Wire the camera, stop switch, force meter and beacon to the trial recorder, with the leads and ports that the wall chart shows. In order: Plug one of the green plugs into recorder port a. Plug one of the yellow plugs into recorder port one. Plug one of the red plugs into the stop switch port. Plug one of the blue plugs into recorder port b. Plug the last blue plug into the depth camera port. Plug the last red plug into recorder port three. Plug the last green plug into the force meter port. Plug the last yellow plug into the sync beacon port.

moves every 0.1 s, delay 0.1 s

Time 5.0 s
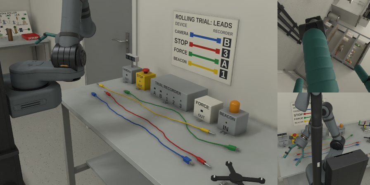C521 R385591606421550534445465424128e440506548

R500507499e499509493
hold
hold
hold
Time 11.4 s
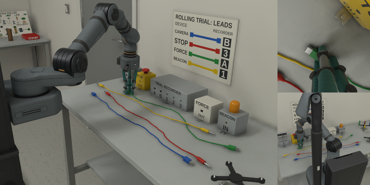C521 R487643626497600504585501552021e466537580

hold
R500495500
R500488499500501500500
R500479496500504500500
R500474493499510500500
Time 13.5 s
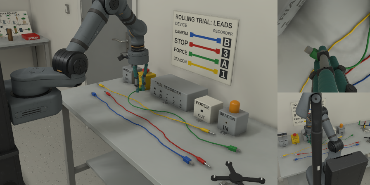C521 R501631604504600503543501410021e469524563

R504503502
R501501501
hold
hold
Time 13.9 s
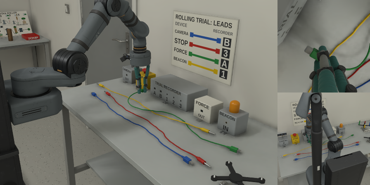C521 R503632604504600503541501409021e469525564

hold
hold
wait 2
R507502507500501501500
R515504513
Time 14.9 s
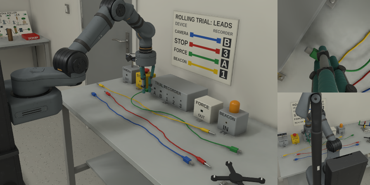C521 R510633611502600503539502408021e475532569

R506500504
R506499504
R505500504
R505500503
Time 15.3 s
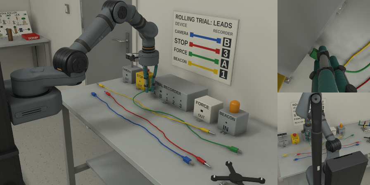C521 R513633612502600504539502408021e476534571

hold
R504500502
hold
hold
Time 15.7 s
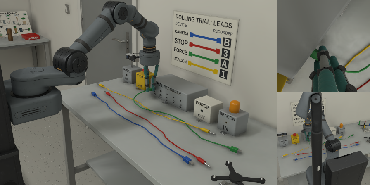C521 R514633613502600504539502408021e476534571

R505500503501500499500
R508500505501500498500
R510500506
R511501507
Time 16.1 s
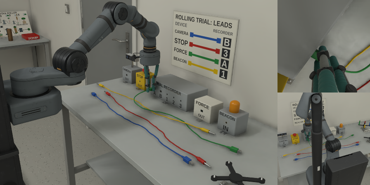C521 R514633613502600503539502408021e477535572

R513501508502500497500
R511500507
hold
R510500506
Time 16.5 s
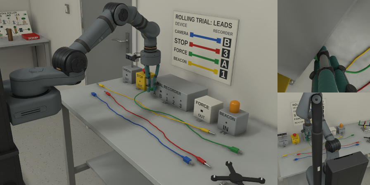C521 R515633614502600503539502408021e477536572

R507500504
R504500502501500499500
R502500501
R500500500500500500500
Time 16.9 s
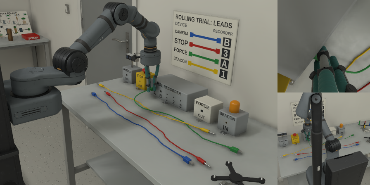C521 R515633614502600504539503408021e477535572

R500500499
hold
hold
hold
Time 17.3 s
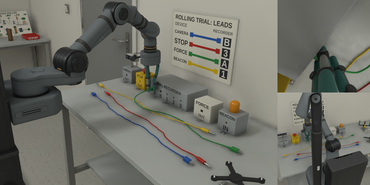C521 R515633614503600504539503408021e477535571

R500500500
R501500500500500500511
hold
hold
hold
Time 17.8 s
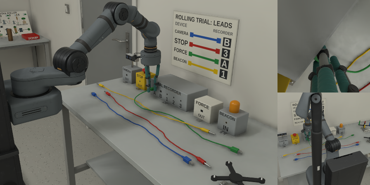C521 R515633614503600504539503408032e477535571

R499499501
R498494500e499500497
R496489498500499500500
R488483498502496498500
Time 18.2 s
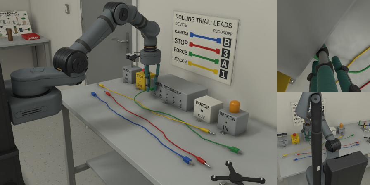C521 R515631613503600504540503408032e476534570

R479480501504491495500
R472482506507485489500
R469487511509481485500
R466491515510478484500
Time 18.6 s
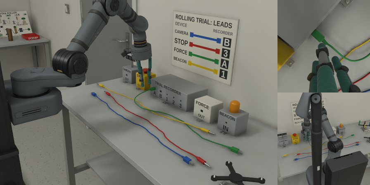C521 R504624616516597516558503419032e464522562

R464493519509476484503
R461496523507476486500
R458498527505475489503
R457500529501474492500
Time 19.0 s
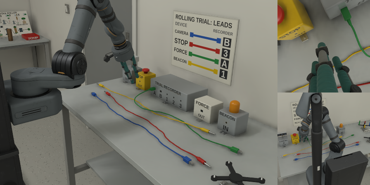C521 R487622625528590535583495445037e451516558

R457502529497474494500
R457504531496474494500
R458505531496474495500
R460505530495473495500
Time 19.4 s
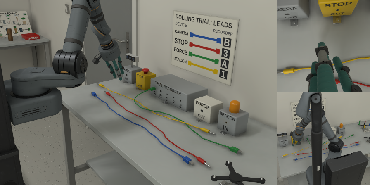C521 R468623638521589540597485482037e444517566

R464505528493474495500
R470506524490476497500
R474507520487478500500
R478507517484478502500
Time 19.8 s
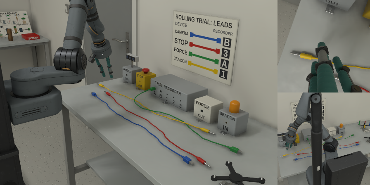C521 R454625649511594533596481520037e440519579

R480507514482477503500
R484507511482478504500
R489507507485481505500
R494506503490486504500
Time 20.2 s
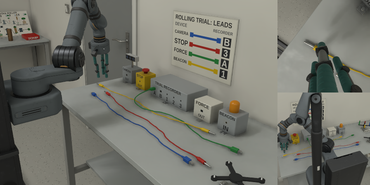C521 R447628654498600509585496552037e439528595

R498505500494491502500
R499503499497495500500
R499502500
hold
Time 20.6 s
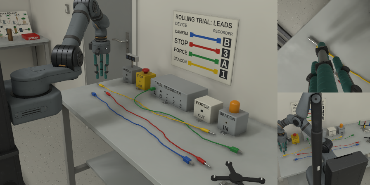C521 R446630654496600503580501560037e439531599

hold
R501501499
R502508498
R504515496501500500500
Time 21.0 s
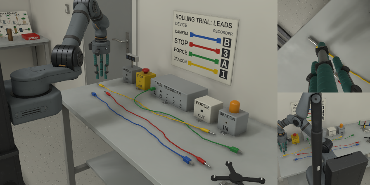C521 R446631654497600503580501560037e440531599

R504519495
R504520495
R502519498
R500517500501500501493
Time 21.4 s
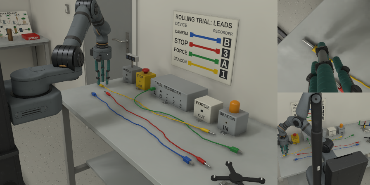C521 R448640652496600504580501560037e441534600

R500512500
R500507499500500500500
R500503500
R500503500500500500480
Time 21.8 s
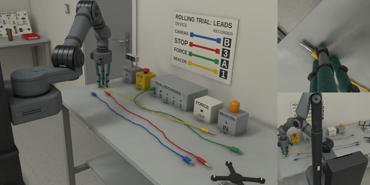C521 R448643652496600504580500560030e442536601

hold
hold
hold
hold
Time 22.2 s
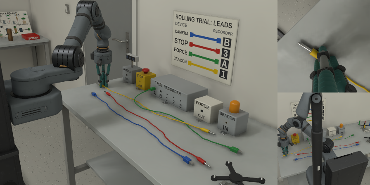C521 R448643652497600504580500560019e442536601

hold
hold
hold
hold
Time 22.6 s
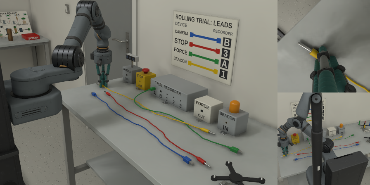C521 R448643652497600504580500560019e442536601

hold
hold
R498497501
R499490500
R505481495502503499500
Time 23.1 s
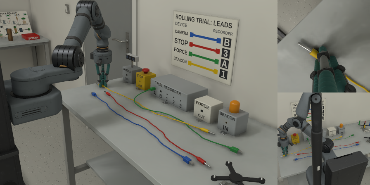C521 R448641652496600505580500560019e442535600

R511476489505508498500
R517477482511514496500
R522481477515519494500
R526485472516521495500e506476449
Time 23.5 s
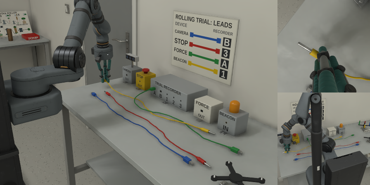C521 R455632645505598520590487542019e443523585

R528488470515521495500
R530491468513521497500
R530493467511521498500
R531495465508522500500
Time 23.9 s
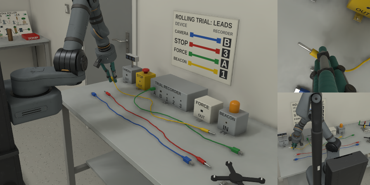C521 R468628631519591536597476508019e446517565

R533496462506523502500
R535497461504523503500
R536499461503522503500
R536500462502522503500
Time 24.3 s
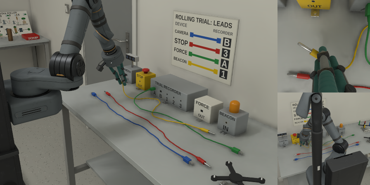C521 R483626615528589535595480474019e449517551

R536500462503523503500
R536501463503523504500
R536502464502523506500
R536503466499524508500
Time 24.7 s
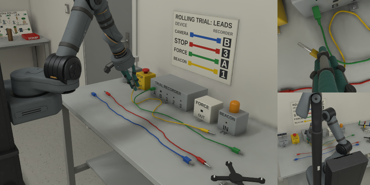C521 R499627598533590528581488443019e455517543

R533505469497524511500e523502500
R530506474495523514500
R526506477494522517500
R519506485494519516500
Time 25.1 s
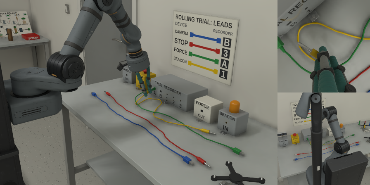C521 R512629586519597512558499418019e467519544

R514507492494516513500
R510506497495510509500
R507505500497504505500
R504503500
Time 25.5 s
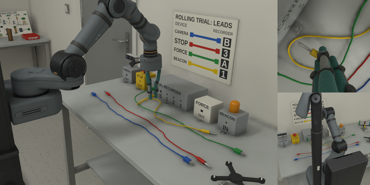C521 R517632585504600503544501410019e476526549

hold
hold
hold
hold
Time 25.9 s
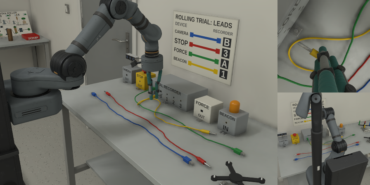C521 R517632584505600503544501410019e476526550

hold
hold
hold
R505503503500501500500
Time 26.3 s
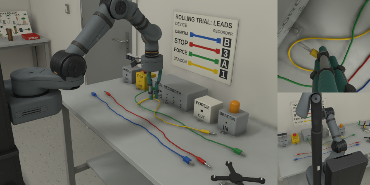C521 R517632584505600503544501410019e476526550

R509505506
R511505508
R510503508500500500500
R509501506
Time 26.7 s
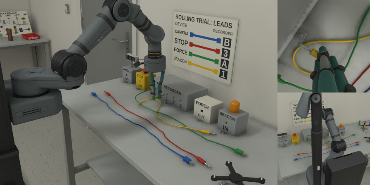C521 R521634587504600503543501410019e480529552

R508500505
R507500504
R506500504
R505500504
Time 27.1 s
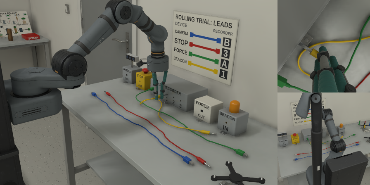C521 R524634589504600503543501410019e481531554

R505500504
hold
R501500501
hold
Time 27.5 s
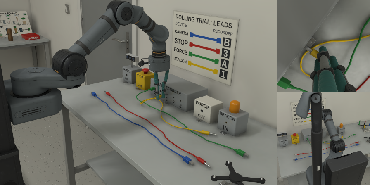C521 R525634590504600503543501410019e482532555

hold
hold
hold
hold
